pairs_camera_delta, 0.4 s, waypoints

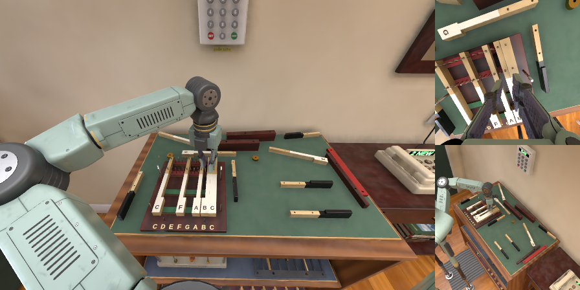R -33 64 568, 1 77 64, 95 19 -25, 19. Base. Camera 518, 0 -77 -64

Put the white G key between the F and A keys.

position x=+1 y=-62 z=+51 rotation rx=+0.4 ry=+30.6 rz=+26.2 | base forward=+0 left=+0 turn_left=+0.0
